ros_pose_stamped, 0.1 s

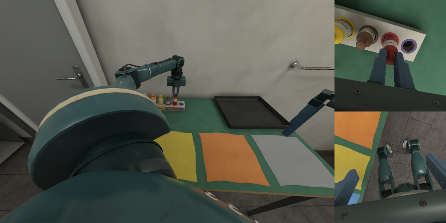R 352 15 349, 0 0 -100, 0 -100 0, 110. L 435 600 114, -1 0 -100, 87 -49 0, 13. Base. Head 60 41. Camera 71 73 521, 37 65 -66, 87 -50 0
right_pose: {position: {x: 0.3522, y: 0.0151, z: 0.3492}, orientation: {x: -1.000, y: 0.000, z: 0.000, w: 0.000}}
right_gripper: {position: 0.1100}
left_pose: {position: {x: 0.4350, y: 0.5995, z: 0.1141}, orientation: {x: -0.864, y: -0.503, z: 0.002, w: 0.001}}
left_gripper: {position: 0.0134}
base: {forward: 0.0000, left: 0.0000, turn_left: 0.000}
head: {pan: 1.052, tilt: 0.720}

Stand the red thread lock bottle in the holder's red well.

right_pose: {position: {x: 0.3524, y: 0.0152, z: 0.3492}, orientation: {x: -1.000, y: 0.000, z: 0.000, w: 0.000}}
left_pose: {position: {x: 0.4350, y: 0.5995, z: 0.1081}, orientation: {x: -0.864, y: -0.503, z: 0.002, w: 0.001}}
left_gripper: {position: 0.0000}
base: {forward: 0.0001, left: -0.0001, turn_left: 0.000}
head: {pan: 1.050, tilt: 0.720}
